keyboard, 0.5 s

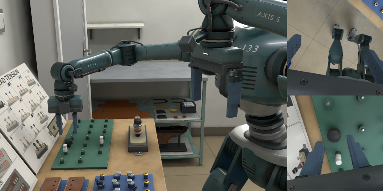R -267 446 1038, 1 100 -1, 100 -1 10, 39. L 144 217 646, 0 100 0, -44 0 90, 110. Base. Camera 518, 0 30 96, 100 1 0

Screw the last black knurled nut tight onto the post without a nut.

R> a2 f8 q4
